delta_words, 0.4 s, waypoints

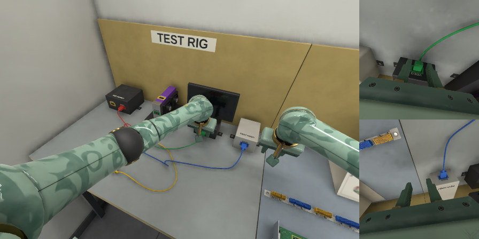R 321 481 376, 15 93 33, -90 -1 44, 36. L 104 554 539, 16 93 32, -91 2 42, 36. Base. Head 25 41. Camera 599, 0 66 75, 100 0 0

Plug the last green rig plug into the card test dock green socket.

R right 0 L left 112 up 46 near 43 cw 26 B500500500
